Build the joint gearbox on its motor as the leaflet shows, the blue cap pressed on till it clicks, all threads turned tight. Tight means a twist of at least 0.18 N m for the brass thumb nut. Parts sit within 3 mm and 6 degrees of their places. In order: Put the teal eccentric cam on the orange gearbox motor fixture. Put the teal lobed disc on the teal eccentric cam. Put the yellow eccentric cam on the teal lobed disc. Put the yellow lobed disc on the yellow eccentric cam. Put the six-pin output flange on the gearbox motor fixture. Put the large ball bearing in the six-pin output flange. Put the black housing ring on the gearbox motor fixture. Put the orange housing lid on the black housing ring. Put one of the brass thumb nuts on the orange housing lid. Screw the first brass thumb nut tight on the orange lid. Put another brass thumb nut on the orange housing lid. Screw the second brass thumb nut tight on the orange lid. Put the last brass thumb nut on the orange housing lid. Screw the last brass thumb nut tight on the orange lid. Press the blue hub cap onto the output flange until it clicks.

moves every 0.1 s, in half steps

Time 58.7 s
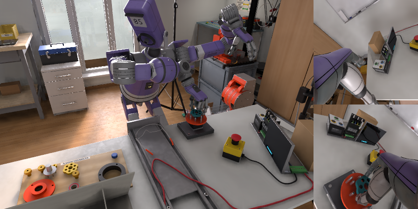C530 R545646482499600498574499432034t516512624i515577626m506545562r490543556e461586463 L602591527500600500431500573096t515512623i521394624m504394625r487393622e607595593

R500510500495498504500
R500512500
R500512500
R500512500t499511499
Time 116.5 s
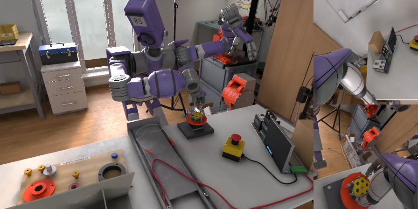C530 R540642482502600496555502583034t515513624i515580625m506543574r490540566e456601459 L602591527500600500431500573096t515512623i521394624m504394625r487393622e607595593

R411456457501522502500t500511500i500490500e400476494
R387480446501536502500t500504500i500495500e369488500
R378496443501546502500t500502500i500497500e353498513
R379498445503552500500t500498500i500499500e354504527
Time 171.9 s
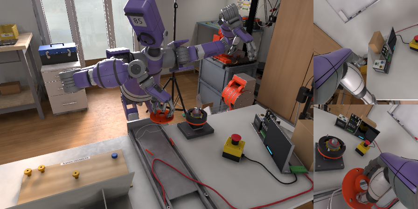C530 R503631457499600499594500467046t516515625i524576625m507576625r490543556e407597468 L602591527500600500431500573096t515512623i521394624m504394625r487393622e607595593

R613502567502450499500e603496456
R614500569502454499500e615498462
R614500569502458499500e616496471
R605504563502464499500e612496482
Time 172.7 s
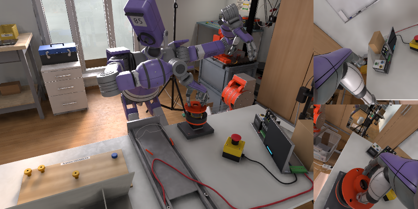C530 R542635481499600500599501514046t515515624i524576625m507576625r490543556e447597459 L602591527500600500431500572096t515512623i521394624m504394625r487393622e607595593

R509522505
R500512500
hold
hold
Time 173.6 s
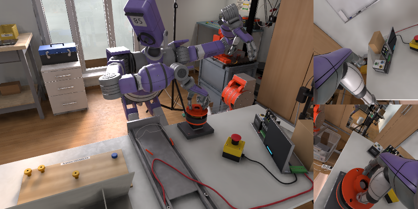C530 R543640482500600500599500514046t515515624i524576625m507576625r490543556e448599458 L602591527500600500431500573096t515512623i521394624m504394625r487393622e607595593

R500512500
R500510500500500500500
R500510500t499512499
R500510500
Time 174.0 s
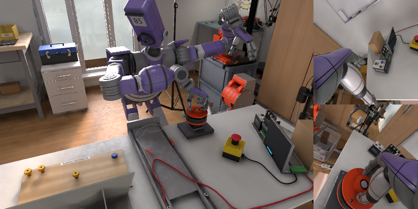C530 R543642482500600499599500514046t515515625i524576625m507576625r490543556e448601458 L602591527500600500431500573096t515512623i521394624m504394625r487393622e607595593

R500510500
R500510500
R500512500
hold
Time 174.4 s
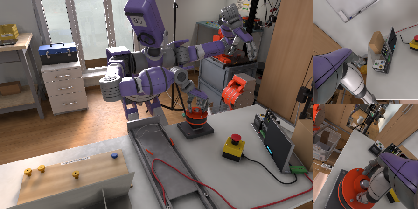C530 R543644482500600499599500514046t514515625i524576625m507577625r490543556e448602458 L602591527500600500431500573096t515512623i521394624m504394625r487393622e607595593

R499506498
hold
hold
R500500500
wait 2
Rt501512498i499495500
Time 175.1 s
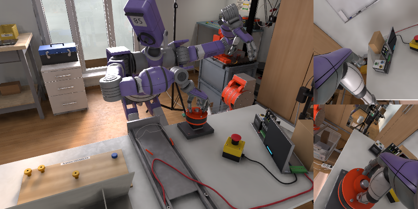C530 R543644482500600499599501513046t514515625i524576625m507577625r490543556e448602458 L602591527500600500431500573096t515512623i521394624m504394625r487393622e607595593

Rt501507499i499497500m500496499
Rt500501500i500499500m500499500
Rt500499500i500501500m500501500
Rt500498500i500501500m500502500
Rt500498500i500502500m500502500
Rt500497500i500503500m500503500
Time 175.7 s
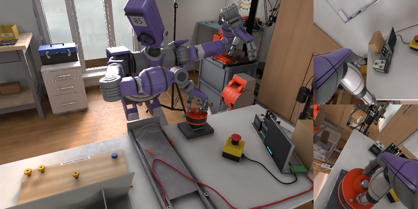C530 R543644482500600499599500514050t515513625i524578625m507579625r490543556e448602458 L602591527500600500431500573096t515512623i521394624m504394625r487393622e607595593

Rt500496500i500505500m500505500r500499503
Rt500496500r500498506
Rt500498500i500503500r500497507
Rr500499506
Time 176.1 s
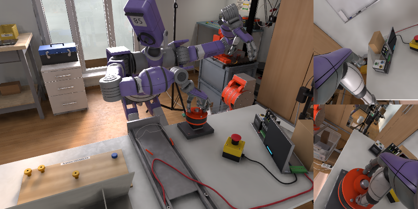C530 R543644482500600499599500514059t515509625i524582625m507583625r490541561e448602458 L602591527500600500431500573096t515512623i521394624m504394625r487393622e607595593

R500494500t500501500r500500504
R500482500
R489466493500502500500t500505500i500495500m499495500r500500502
R463450478500504500500t500510500i500490500m499490500
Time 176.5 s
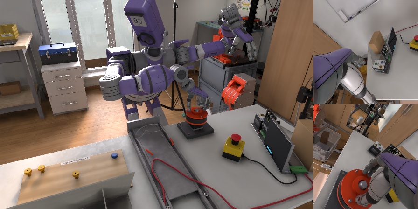C530 R543641481500600499599500513057t515511625i524582625m507583625r490540565e447600458 L602591527500600500431500573096t515512623i521394624m504394625r487393622e607595593

R434448460500510500500t500512500i500489500m500488500
R406466444500520500500t501503500i500499500m500498500e398484508
R391488435500530500500t500499500i500499500m500499500
R383498431500538500500t500502500i500498500m500498500
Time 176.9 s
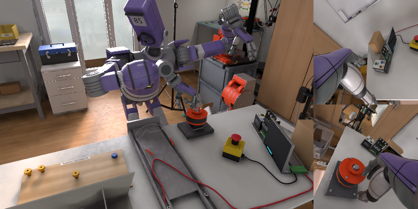C530 R525633471500600499600500500042t515518625i524575626m506575626r490540566e428598460 L602591527500600500431500573096t515512623i521394624m504394625r487393622e607595593

R386500431501542502500t500504499m500496499r500500499
R386500431501546502500t500501500i500498500m500499500r500499500
R387500433501548502500t500502500i500499500m500499500r500499500e401500549
R385500433500552500500t500505499i499497499m500497499r500500499e404500556
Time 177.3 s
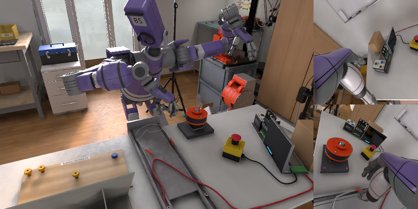C530 R501633456500600500595500467036t515521624i524571626m506572625r490540566e405599469 L602591527500600500431500573096t515512623i521394624m504394625r487393622e607595593

R387500433500552500500t500501500i500499500m500499500r500501500e417504556
R386500431501554502500t500501500e427508556
R385500430501556502500t500499501r500500501
R383500431498558501500i500501500
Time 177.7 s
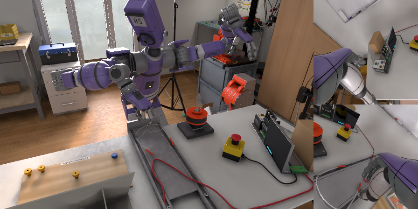C530 R477633442500600500575500434033t515523624i524570625m506571625r490540566e389601481 L602591527500600500431500573096t515512623i521394624m504394625r487393622e607595593

R386500431498556501500
R386500431500554500500
R386500431501552502500
R383500431501552502500
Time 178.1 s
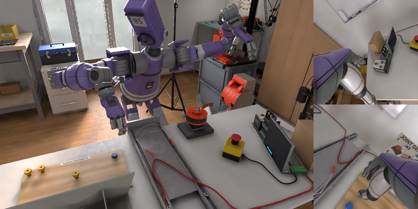C530 R453633428500600500544500410033t515523625i524571625m506571625r490540566e381603490 L602591527500600500431500573096t515512623i521394624m504394625r487393622e607595593

R385500430498548501500
R388500430498542501500
R390510433498538501500
R395532437498534501500
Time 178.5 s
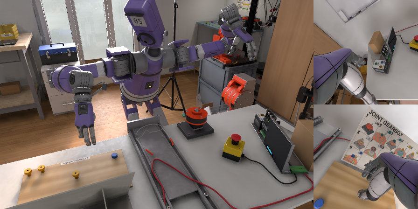C530 R429634414500600500514500401033t515523625i524571625m506571625r490540566e378604494 L602591527500600500431500573096t515512623i521394624m504394625r487393622e607595593

R410560446498528501500
R437586461
R466596476
R483588488498500501500
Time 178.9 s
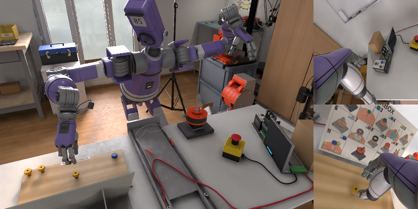C530 R415649406500600500501500400033t515523625i524571625m506571625r490540566e377606495 L602591527500600500431500573096t515512623i521394624m504394625r487393622e607595593

R495568496
R500544500
R502528499
R502512499
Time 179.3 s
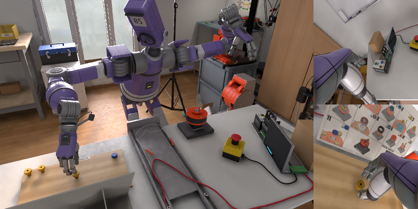C530 R414660405500600500501500400033t515523625i524571625m506571625r490540566e377607495 L602591527500600500431500573096t515512623i521394624m504394625r487393622e607595593

hold
hold
R501506494
R501512489
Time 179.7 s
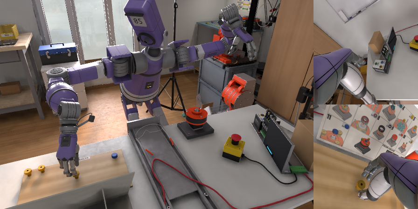C530 R414661404500600500501500400033t515523625i524571625m506571625r490540566e377607495 L602591527500600500431500573096t515512623i521394624m504394625r487393622e607595593

R500518490
R500518497
R500516500
R502514499
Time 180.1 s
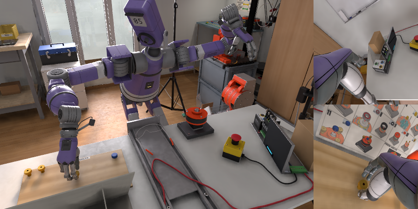C530 R414664403500600500501500400033t515523625i524571625m506571625r490540566e378608494 L602591527500600500431500573096t515512623i521394624m504394625r487393622e607595593

R500510500
R500506500
hold
hold
Rt500504500i500497500m500497500
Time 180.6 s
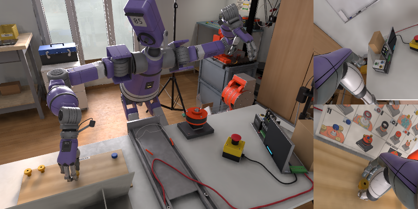C530 R414665403500600500501500400033t515523625i524571625m506571625r490540566e378608494 L602591527500600500431500573096t515512623i521394624m504394625r487393622e607595593

Rt500506500i500495500m500495500
Rt500506500i500495500m500495500
Rt500506500i500495500m500495500
Rt500506499i500495500m500495500
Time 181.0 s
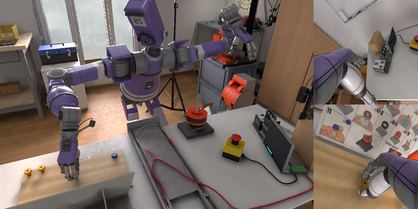C530 R414665403500600500501500400022t515529625i524565626m506565625r490540566e378608494 L602591527500600500431500573096t515512623i521394624m504394625r487393622e607595593

Rt500500499i500495500m500498500
R500502500t500505498i500499499m500499499
Rt501510498i499498499m500497499r500500498
Rt501515497i499496499m500496498r500500497
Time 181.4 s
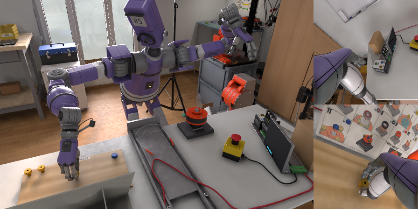C530 R414666403500600500501500400020t515530624i524565625m506565625r490540565e378608494 L602591527500600500431500573096t515512623i521394624m504394625r487393622e607595593

R500500500i499495499m500495498
Ri499494498r500500497
Rt501511497m500494498r500500497
Ri499494498
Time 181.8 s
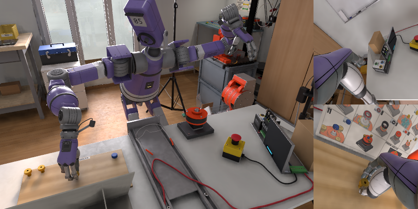C530 R414666403500600500501500400019t515531625i524565625m506565625r490540561e378608494 L602591527500600500431500573096t515512623i521394624m504394625r487393622e607595593

Rr500500497
hold
R500498500r500501497
R500484500
R500462500
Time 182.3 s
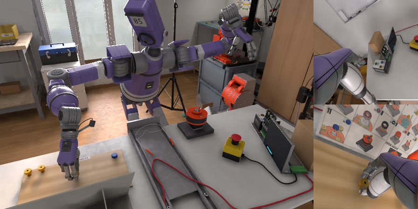C530 R414665403500600500501500400019t515531625i524565625m506565625r490541558e378608494 L602591527500600500431500573096t515512623i521394624m504394625r487393622e607595593

R504426502r500501498
R509396505
R520380513502498499500
R534378521500492500500r500501499
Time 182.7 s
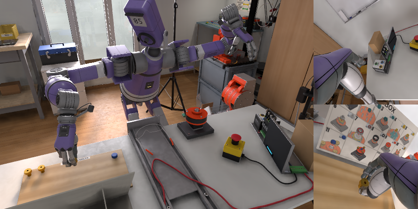C530 R416646405500600500501500400019t515531625i524565625m506565625r490542556e378606494 L602591527500600500431500573096t515512623i521394624m504394625r487393622e607595593

R561398539500478500500
R586428555501462502500
R601464566501450502500
R611486571501442502500
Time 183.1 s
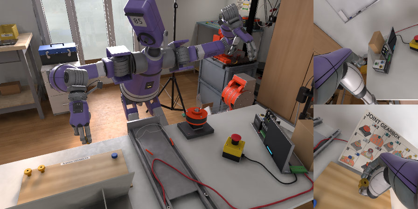C530 R432630415500600499525499403019t515531625i524565625m506565625r490543555e379604493 L602591527500600500431500572096t515512623i521394624m504394625r487393622e607595593

R613500572502436499500
R618502573502428499500e513496480
R619504575502422499500e519494473
R619502575502420499500e525496463
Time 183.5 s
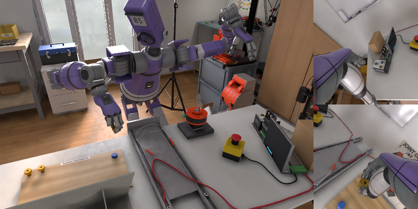C530 R455629430499600499567500426019t515531625i524565625m506565625r490543555e381603489 L602591527500600500431500573096t515512623i521394624m504394625r487393622e607594594

R616502575502418499500e537498453
R613500572502416499500
R613500572502414499500
R615502573502414499500
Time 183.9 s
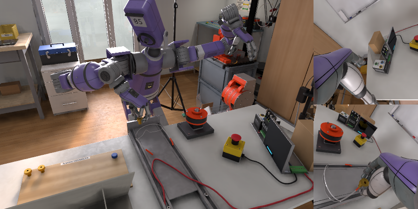C530 R479629444500600499597500476019t515531625i524565625m506565625r490543555e391603478 L602591527500600500431500573096t515512623i521394624m504394625r487393622e607595593

R619502575502412499500
R618500573502414499500
R613502572502420499500e620502440
R615500573500422500500e635498449
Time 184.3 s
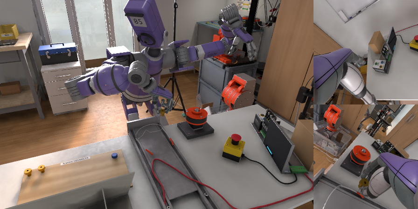C530 R503630460500600500593500536019t515531625i524565625m506565625r490543555e413604464 L602591526500600500431500572096t515512623i521394624m504394625r487393622e607595593

R616500575500424500500e643498460
R612502573502430499500e647500475
R615500573502434499500e651498489
R613498572499442498500e653494505
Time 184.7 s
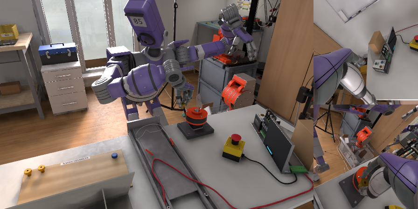C530 R527630475500600501562499578019t515531625i524565625m506565625r490543555e445604458 L602591526500600500431500572096t515512623i521394624m504394625r487393622e607595593

R605504568499452498500e643494518
R595510563499462498500e622496527
R575520548499476498500
R555530536
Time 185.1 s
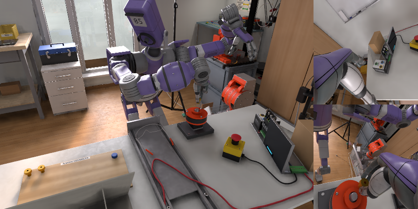C530 R546632488500600500538500593019t515531625i524565625m506565625r490543555e470603463 L602591527500600500431500573096t515512623i521394624m504394625r487393622e607595593

R529532518500498500500
R511526507
hold
R500506500
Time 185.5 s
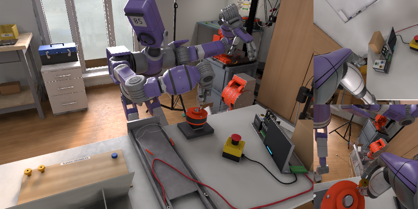C530 R550637490500600500537500593019t515531625i524565625m506565625r490543555e474606464 L602591527500600500431500573096t515512623i521394624m504394625r487393622e607595593

hold
Rt502512497
R499500498502500499500
R498504497503500498500
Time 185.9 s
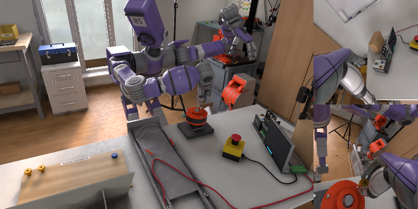C530 R550637490501600501537499593019t516530625i524565625m506564625r490543555e474606464 L602591527500600500431500573096t515512623i521394624m504394625r487393622e607595593

R498508497508500497500
R498510497509500495500
R500510497506500498500
R500510500
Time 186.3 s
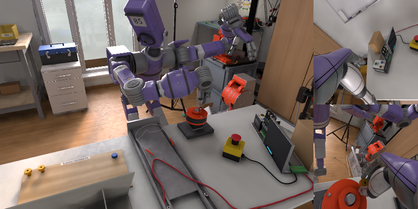C530 R550639489503600505537494593019t516530625i524565625m506564625r490543555e472609464 L602591527500600500431500573096t515512623i521394624m504394625r487393622e607595593

R501510502
R500508500
hold
hold
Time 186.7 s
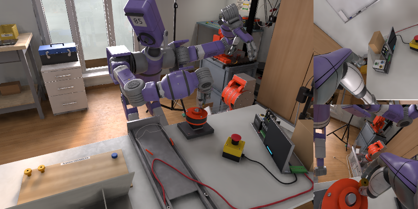C530 R550640490503600505537494593019t516531625i524565625m506564625r490543555e472610464 L602591527500600500431500572096t515512623i521394624m504394625r487393622e607595593

R500502503495514504500
R501502504489534506500t501513496m499493497e477478490
R501500504491558505500
R500500503497576502500m500494498
